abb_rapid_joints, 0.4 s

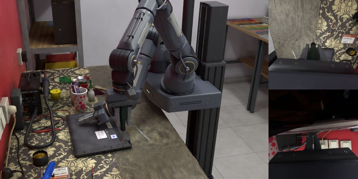R joints -69 94 -23 71 -78 50 -40, 519 195 41, 89 -18 -41, 19 98 0, 4. L joints -5 31 -60 88 15 60 37, 397 507 194, 0 0 -100, 100 1 0, 26. Torso joints 498. Base. Camera 588 1452 747, -22 -89 -41, -97 23 1
T_ROB_R: MoveAbsJ [-68.7,94.2,-22.5,70.6,-78.0,50.0,-39.8], vmax, fine, tool0;
T_ROB_R: g_MoveTo 3.8;
T_ROB_L: MoveAbsJ [-4.5,31.0,-59.7,88.0,15.2,59.9,36.9], vmax, fine, tool0;
T_ROB_L: g_MoveTo 26.2;
Set_torso [498.3];
Set_base [0.0,0.0,0.0];

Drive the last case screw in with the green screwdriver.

T_ROB_R: MoveAbsJ [-68.5,94.9,-22.5,69.9,-77.9,50.1,-39.8], vmax, fine, tool0;
T_ROB_R: g_MoveTo 13.8;
T_ROB_L: g_MoveTo 0.0;
Set_base [-0.1,0.0,0.0];
